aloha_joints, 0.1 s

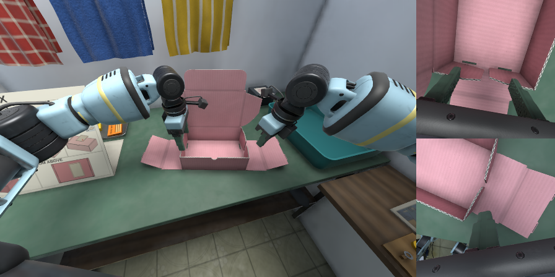R joints 118 33 -75 97 85 -90 20, 562 -121 894, 13 18 -97, 68 -73 -4, 0. L joints 119 31 -80 88 86 -94 -29, 577 146 864, 4 -7 -100, -100 -7 -3, 78. Torso joints 315. Base. Head 7 44. Camera 221 10 1220, 71 9 -69, 13 -99 0
[2.069, 0.541, -1.390, 1.539, 1.505, -1.632, -0.511, 0.71, 2.063, 0.585, -1.315, 1.694, 1.491, -1.563, 0.348, 0.00, 0.315, 0.000, 0.000, 0.000, 0.129, 0.769]

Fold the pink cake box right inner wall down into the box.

[2.046, 0.532, -1.401, 1.507, 1.507, -1.620, -0.534, 0.72, 2.027, 0.678, -1.314, 1.714, 1.420, -1.510, 0.485, 0.00, 0.317, 0.000, 0.000, 0.000, 0.129, 0.768]
